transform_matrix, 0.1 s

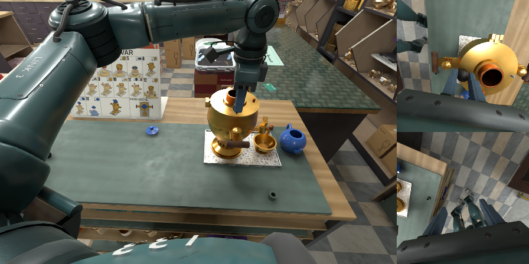R 335 -288 311, -1 0 -100, -57 -82 0, 72. L 515 91 260, 1 1 -100, 97 24 1, 24. Base. Head 23 44. Camera 105 32 543, 66 28 -70, 39 -92 0
right matrix: 0.824 -0.567 -0.006 0.335 -0.567 -0.824 0.000 -0.288 -0.005 0.003 -1.000 0.311; gripper: 0.072
left matrix: -0.236 0.972 0.006 0.515 0.972 0.236 0.015 0.091 0.013 0.009 -1.000 0.260; gripper: 0.024
base: 0.000 0.000 0.000
head: 0.406 0.769

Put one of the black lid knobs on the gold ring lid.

left matrix: -0.237 0.972 0.007 0.515 0.972 0.237 0.014 0.091 0.012 0.010 -1.000 0.254; gripper: 0.021
